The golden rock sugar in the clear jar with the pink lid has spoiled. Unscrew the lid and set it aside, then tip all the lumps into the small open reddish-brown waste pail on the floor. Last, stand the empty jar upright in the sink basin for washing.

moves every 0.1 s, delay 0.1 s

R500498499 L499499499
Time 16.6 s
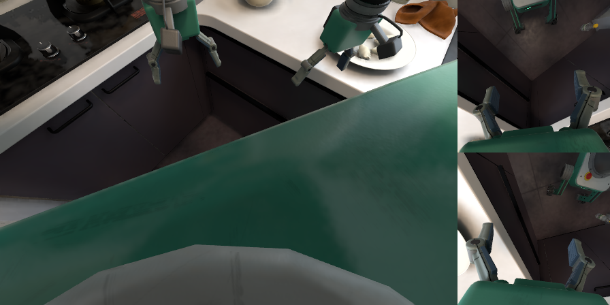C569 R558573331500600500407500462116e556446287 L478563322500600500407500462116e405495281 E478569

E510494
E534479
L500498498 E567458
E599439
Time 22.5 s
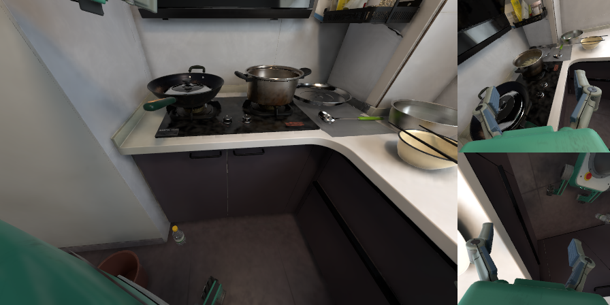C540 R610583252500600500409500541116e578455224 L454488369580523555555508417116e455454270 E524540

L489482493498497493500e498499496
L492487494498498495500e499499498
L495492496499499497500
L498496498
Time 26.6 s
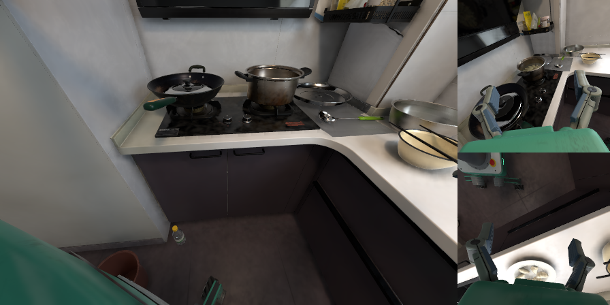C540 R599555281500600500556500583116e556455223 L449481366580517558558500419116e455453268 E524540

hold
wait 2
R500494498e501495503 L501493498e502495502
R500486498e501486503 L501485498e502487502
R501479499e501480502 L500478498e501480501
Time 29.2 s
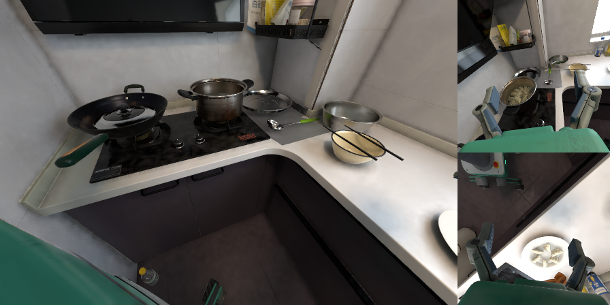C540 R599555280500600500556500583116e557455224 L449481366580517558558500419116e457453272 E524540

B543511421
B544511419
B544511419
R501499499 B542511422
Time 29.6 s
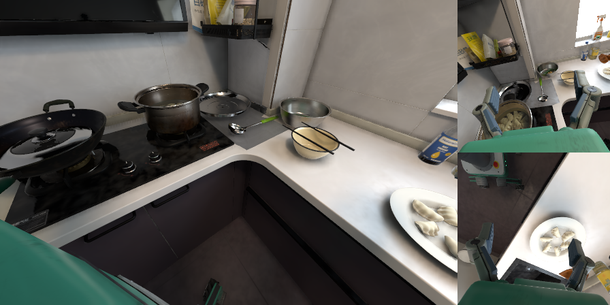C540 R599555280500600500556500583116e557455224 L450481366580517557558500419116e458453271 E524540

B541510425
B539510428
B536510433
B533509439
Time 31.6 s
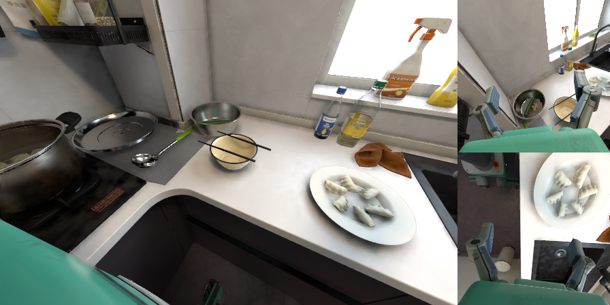C540 R599555280500600500556500583116e556455223 L449481366580517558558500419116e455453268 E524540

L474498501e495502517
L462498503500498500500e486501520
L455497504501497499500e475499517
L451497504501497499500e475501521
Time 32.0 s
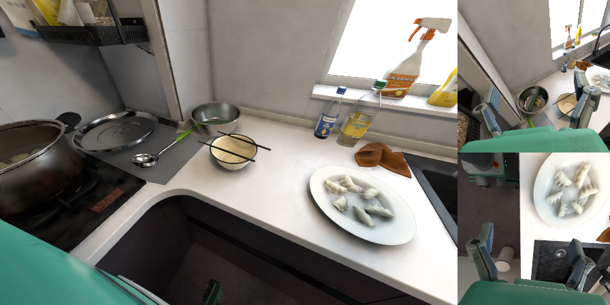C540 R599555280500600500556500583116e556455223 L434481368578517560561500421116e448453275 E524540

L450497503501497500500e478504525
L452498505500497500500e474504522
L453497507500497499500e467504517
L454497511501496499500e465506517
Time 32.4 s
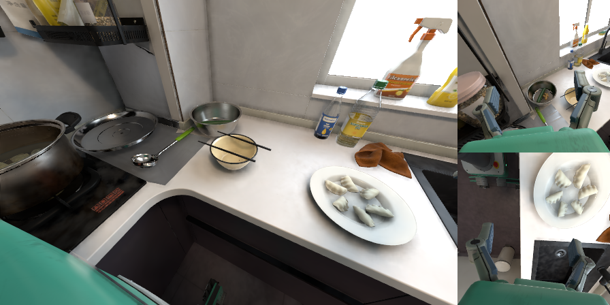C540 R599555280500600500556500583116e556455223 L412481371576516563564500423116e436455284 E524540

L456498516e465508519
L460498523501497500500e465512522
L463498529501497499500e466515524
L465499532501497499500e466518525
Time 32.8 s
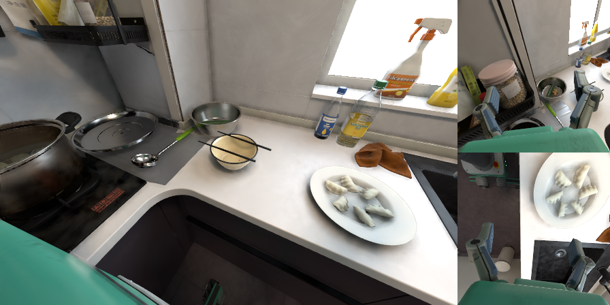C540 R599555280500600500556500583116e556455223 L394481381573515566567500426116e421460293 E524540

L467498531501497499500e467521524
L472498526501497499500
L479498520
L490497510501498500500
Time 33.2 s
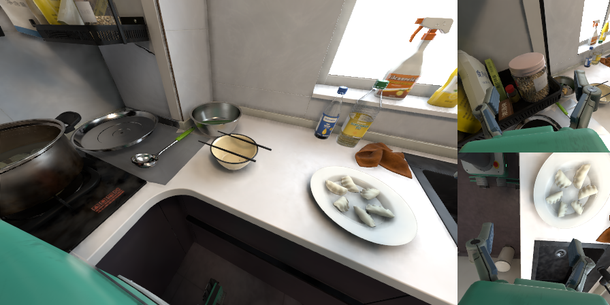C540 R599555280500600500556500583116e557454223 L381481393572514568569500428116e408468301 E524540

hold
hold
L502497498
L501498499
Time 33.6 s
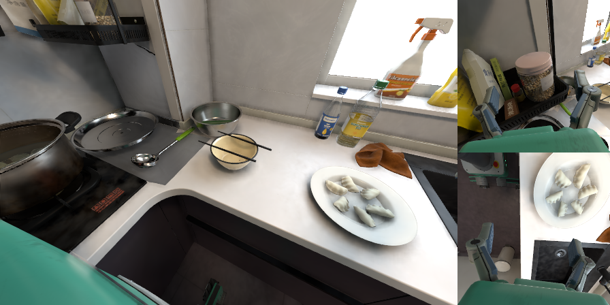C540 R600555280500600500556500583116e557454223 L381481394571514569570500429116e407468301 E524540

L506502504
L512506510
L518510515
L522512518e511507515
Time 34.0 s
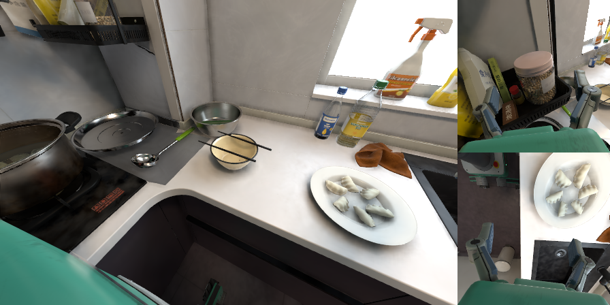C540 R600555280500600500556500583116e557455223 L385484399571514569570500429116e410469303 E524540

L522511519e512508516
L520510517e510508514
L517507514
L515503512
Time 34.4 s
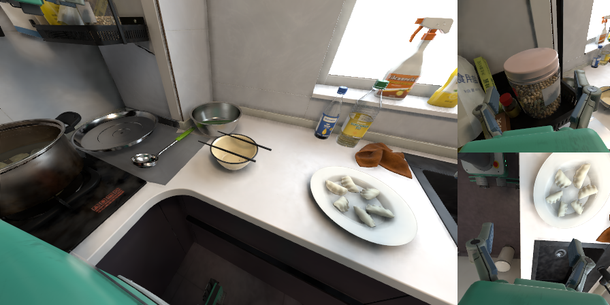C540 R599555280500600500556500583116e557455223 L394489408571514569570500429116e415471308 E524540

L514501511
L514501511
L512501509
L509501506
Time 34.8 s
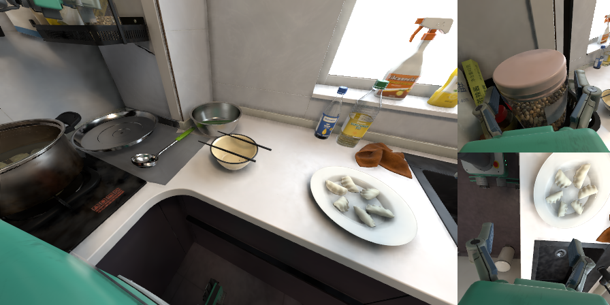C540 R599555280500600500556500583116e557454223 L399491412571514569570500428116e417473311 E524540

L505499502
hold
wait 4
L501497498
hold
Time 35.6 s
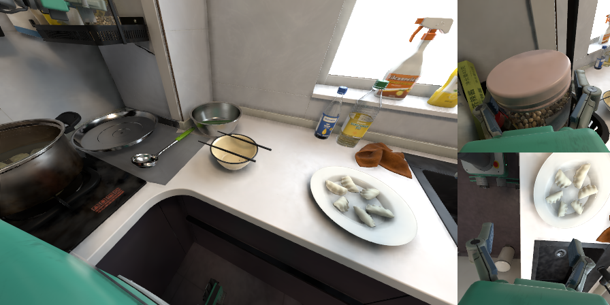C540 R599555280500600500556500583116e557454223 L400491414571514569570500429116e417473311 E524540

L501497498
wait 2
L501498498501500500460
L501498498501500500460
L501498498500500500460
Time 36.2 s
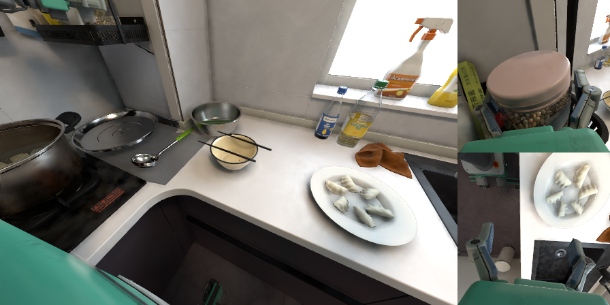C540 R599555280500600500556500583116e557454223 L401491413571514569570500429116e417473311 E524540

hold
hold
hold
hold
hold
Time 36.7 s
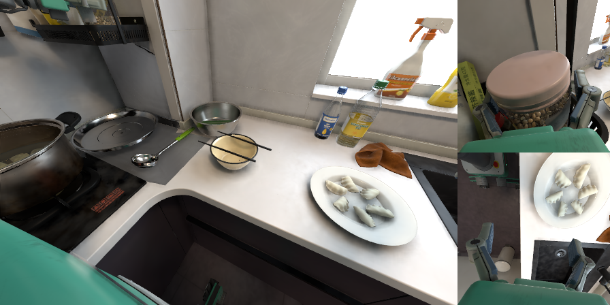C540 R599555280500600500556500583116e557454223 L401491413571514569570500429107e417473311 E524540

L501498498500500500460
L501498498500500500490
L501498498500500500490
L501498498500500500490
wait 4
L500489498501500499500e500503503
L500479498
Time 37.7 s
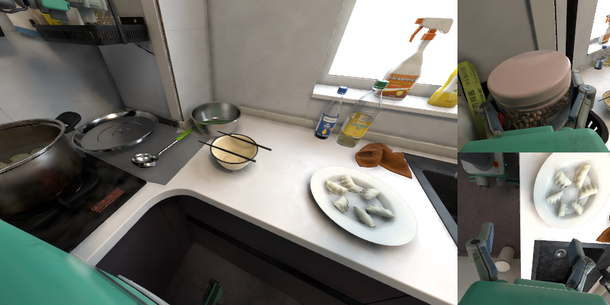C540 R599555280500600500556500583116e557455223 L401490413571514569570500429106e418473311 E524540

L501469497502500499500
L501463494502500498500
L499462490502500498500
L496466485503500498500e495496494
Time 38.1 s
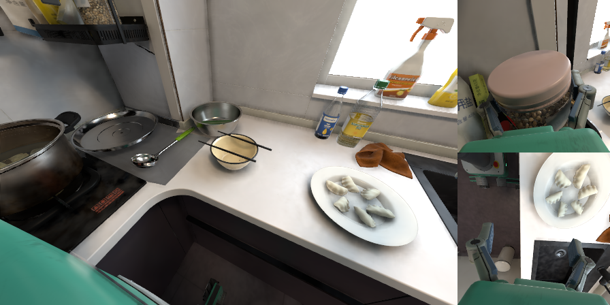C540 R599555280500600500556500583116e557454222 L400477412571510569570500428106e416471308 E524540

L489477474503500497500e496492488
L485488463503500497500e495487481
L483494456503500498500e495486478
L487495453502501499500e498486477
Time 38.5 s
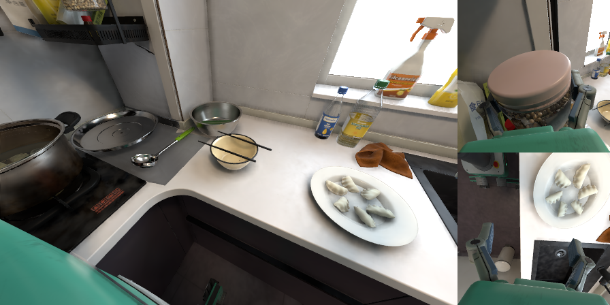C540 R600555280500600500556500583116e557454222 L395471401571505570570500429106e415464299 E524540

L501498447501502499500e507482472
L516500441501503500500e519479466
L532503443501504500500e527481467
L544507451500506501500e532486472
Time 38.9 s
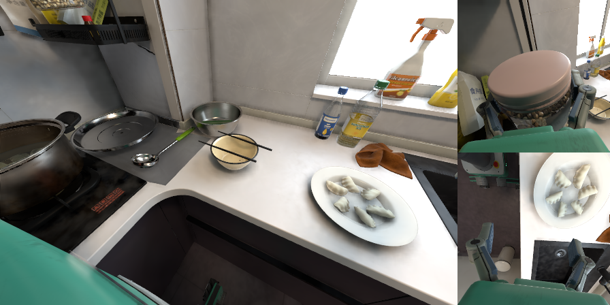C540 R600555280500600500556500583116e557454223 L396472378572502569569500428106e424455284 E524540

L555513469499507501500e534492483
L562518484499507501500e535497492
L565521491500507500500e536500496
L565523491500508500500e535502497
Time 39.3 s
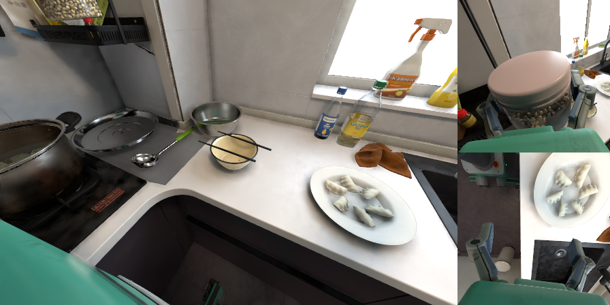C540 R600555280500600500556500583116e557455223 L420479367578503562562500422106e440453277 E524540

L563525490500508501500e533503499
L561529489500508501500e531505501
L559534489500508501500e529507505
L558537489500508500500e528509508
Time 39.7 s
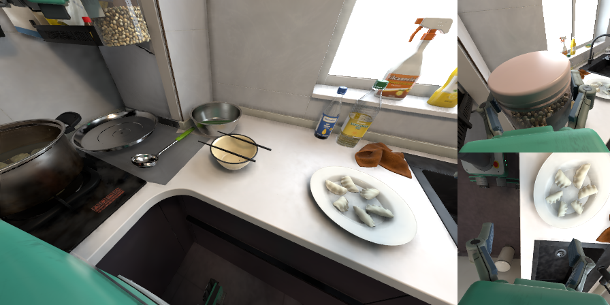C540 R599555280500600500556500583116e556455223 L446491363584503554554500416106e453455276 E524540

L557537489500509500500e526510509
L557537488499509501500e513506506
L556537488499508501500e510505506
L555536488500508500500e505505510
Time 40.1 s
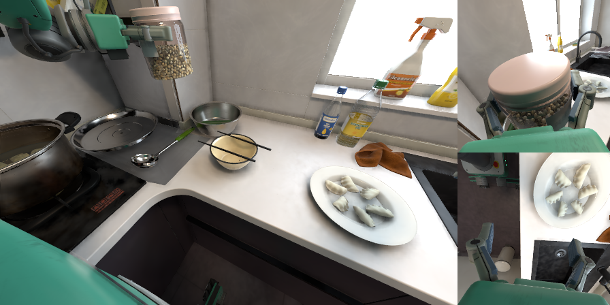C540 R599555280500600500556500583116e556454223 L470508359590502543543500410106e461458278 E524540

L557537489500509501500e507508514
L556537488500509501500e504508517
L555538484500508501500e508511519
R498499499 L552538479499508500500e505511521
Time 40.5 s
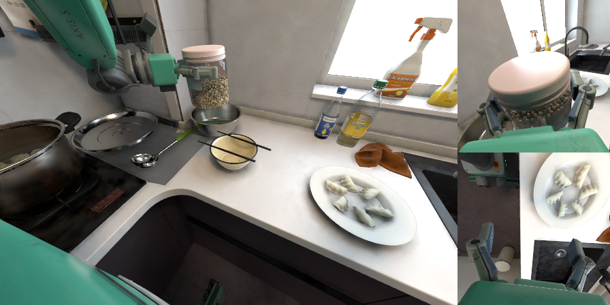C540 R599555280500600500556500583116e555455223 L494525355595502532532501405106e463461285 E524540

R489500505e504500501 L547538470499508501500e502510520
R476501512500501500500e507499500 L541538462500507501500e502511520
R465501519e507500502 L539538458500507500500e507514521
R457502523500501500500e506502506 L539538457500508500500e510519524
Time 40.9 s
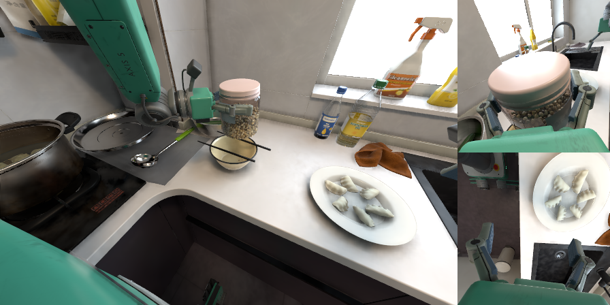C540 R592556284500600500557500582116e557454223 L514542342597503522522500403106e465466293 E524540

R454503525e507503510 L539538458500508501500e514522525
R454503526501502501500e508504513 L538538459499508501500e515526527
R454502526501502501500e509506516 L535540461499507500500e517533529
R453503525e509509520 L530542466500506500500e516539532
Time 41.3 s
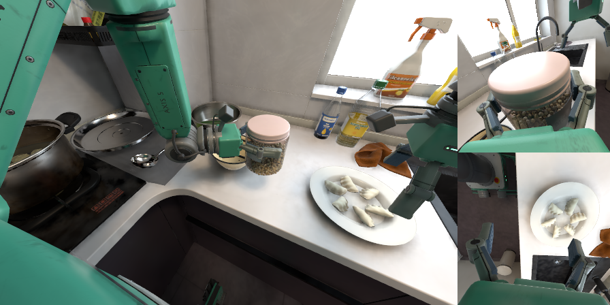C540 R569558298500600500559500581116e559456227 L533562323599503511511500401106e472477304 E524540

R453503526500501500500e508510523 L518545477e518544531
R453502526e507512526 L507544488e512546532
R453502526500501501500e506514528 L501535493e501539530
R454503525501502501500e499516528 L500524496e498528521
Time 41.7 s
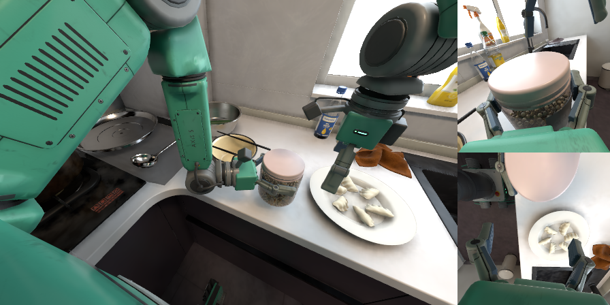C540 R549559309500600499560500580116e560461237 L538581317600503508508500400106e476495318 E524540

R461502520e493515524 L499514498e501517510
R471501514e497513520 L499508498
R485500507e502509513 L500503498
Re503505506
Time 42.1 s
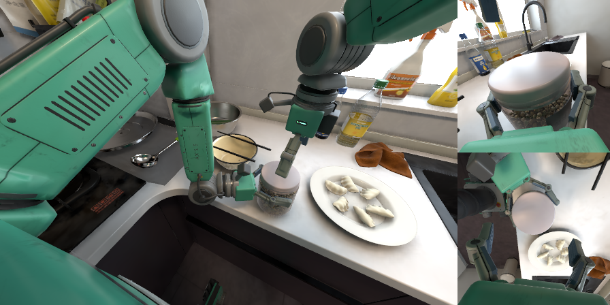C540 R536561316500600500561500579116e559466245 L538586317600503508508500400106e477500320 E524540

R501499499
hold
R500500499
R500507499500501500500
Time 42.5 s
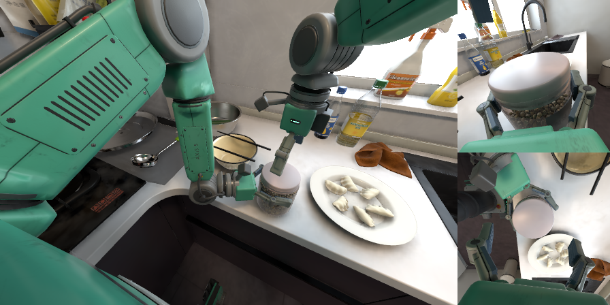C540 R536561317500600500561500579116e559466245 L538586317600503508508501400106e477499320 E524540

R500515498 L500500498499500500500
R499523498 L500500499499500501500
R499528499 L499500498
R499527499e501512516 L499500498499500501500
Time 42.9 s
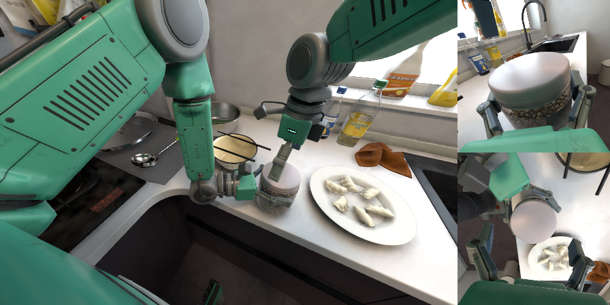C540 R535571317500600500561500579116e557469249 L538586317600504507507500400106e477499320 E524540

R500522499e507511515
R500516498e508509512
R500511498e507508509 L499500498499500501500
R500505499e504505506
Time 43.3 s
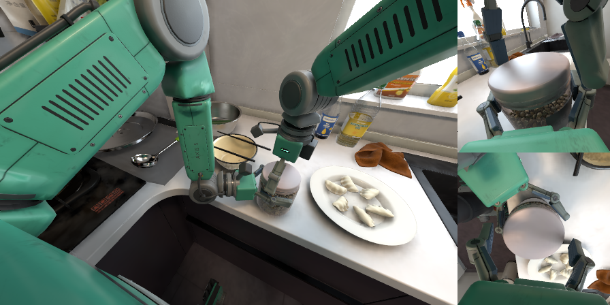C540 R535579317500600500562500579116e559472254 L538586317600505507507500400106e477498319 E524540

hold
hold
L499500499
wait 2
R499498499
hold
